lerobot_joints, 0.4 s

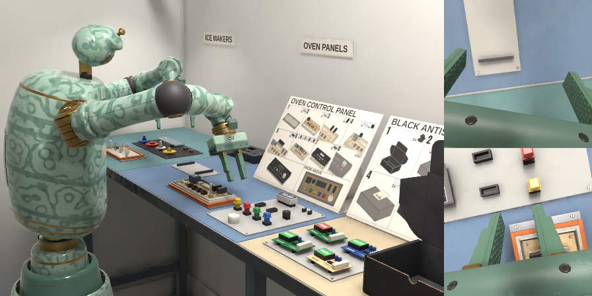R joints 126 38 -115 107 -136 116 94, 536 -268 87, 18 -44 -88, -92 -38 0, 33. L joints 98 65 -63 128 -101 103 -52, 405 192 152, 3 -41 -91, -100 -7 0, 110. Torso joints 227. Base. Camera 228 -1875 556, 16 96 -23, 99 -16 0
{"right_j1.pos": 126.0, "right_j2.pos": 38.3, "right_j3.pos": -114.9, "right_j4.pos": 107.4, "right_j5.pos": -135.8, "right_j6.pos": 116.5, "right_j7.pos": 93.8, "right_grip.pos": 30, "left_j1.pos": 98.1, "left_j2.pos": 64.6, "left_j3.pos": -63.3, "left_j4.pos": 128.5, "left_j5.pos": -101.5, "left_j6.pos": 103.1, "left_j7.pos": -51.7, "left_grip.pos": 100, "t1.pos": 227.1, "forward.pos": 0.0, "left.pos": 0.0, "turn_left.pos": 0.0}

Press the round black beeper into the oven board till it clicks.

{"right_j1.pos": 124.2, "right_j2.pos": 43.6, "right_j3.pos": -115.8, "right_j4.pos": 92.2, "right_j5.pos": -134.0, "right_j6.pos": 108.2, "right_j7.pos": 79.1, "right_grip.pos": 30, "left_j1.pos": 98.1, "left_j2.pos": 64.5, "left_j3.pos": -63.3, "left_j4.pos": 128.4, "left_j5.pos": -101.5, "left_j6.pos": 103.1, "left_j7.pos": -51.7, "left_grip.pos": 100, "t1.pos": 227.1, "forward.pos": 0.0, "left.pos": -0.2, "turn_left.pos": 0.0}
